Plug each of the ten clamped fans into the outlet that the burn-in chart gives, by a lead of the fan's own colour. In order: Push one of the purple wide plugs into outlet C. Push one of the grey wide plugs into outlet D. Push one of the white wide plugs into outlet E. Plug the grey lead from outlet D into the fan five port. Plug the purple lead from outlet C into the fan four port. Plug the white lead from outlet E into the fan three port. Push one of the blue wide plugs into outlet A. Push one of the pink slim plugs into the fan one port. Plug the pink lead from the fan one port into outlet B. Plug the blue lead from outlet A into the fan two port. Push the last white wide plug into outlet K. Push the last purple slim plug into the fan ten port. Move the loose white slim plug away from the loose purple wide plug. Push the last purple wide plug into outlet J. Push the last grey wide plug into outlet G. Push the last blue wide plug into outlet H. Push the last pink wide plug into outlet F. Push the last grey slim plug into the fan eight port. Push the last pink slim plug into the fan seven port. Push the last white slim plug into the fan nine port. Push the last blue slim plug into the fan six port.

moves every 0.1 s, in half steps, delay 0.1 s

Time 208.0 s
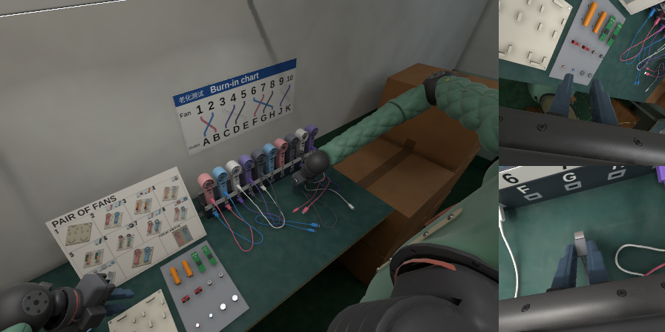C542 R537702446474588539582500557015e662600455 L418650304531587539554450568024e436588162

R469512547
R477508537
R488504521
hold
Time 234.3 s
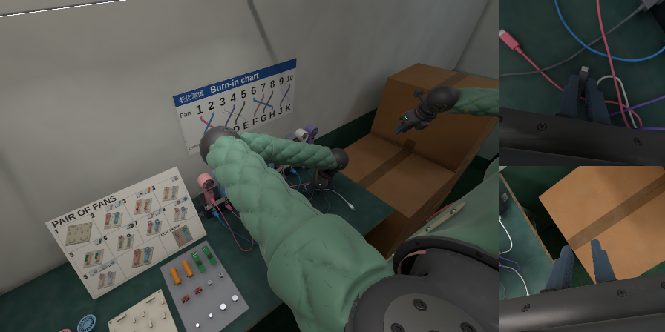C542 R648650464488588545597500525025e759588370 L553701437462591514534500594011e473594377

L493426543502540504500
L491438557502550504500
L490446566504556505500
L487454568504556505500
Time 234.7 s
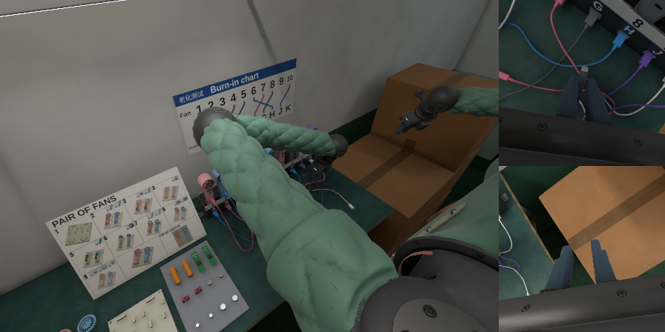C542 R648650464488588545597500525025e759588370 L551688449466590528564500576011e472580377

L481466566504546505500
L474476564505536502500
L474490554503520501500
L474498538
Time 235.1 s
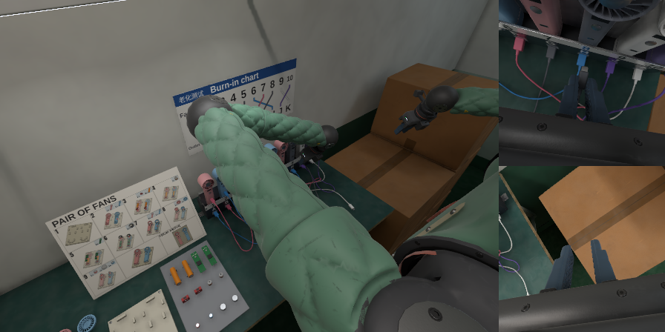C542 R648650464488588545597500525025e759588370 L547683463473588538582500557011e470575377

L486500517
L495498504502500499500
hold
hold
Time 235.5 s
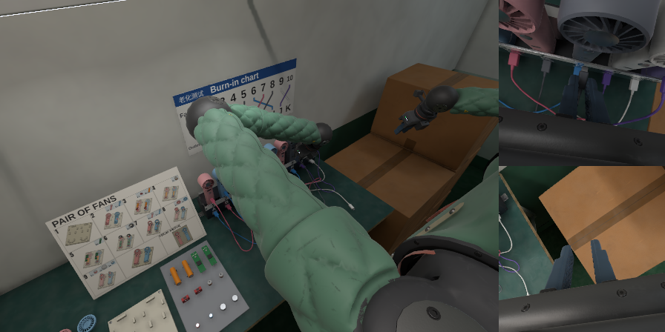C542 R648650464488588545597500525025e759588370 L545684466474588539582500557011e470576376

L493496499502500499500
L488496503
L489496505
L492496506
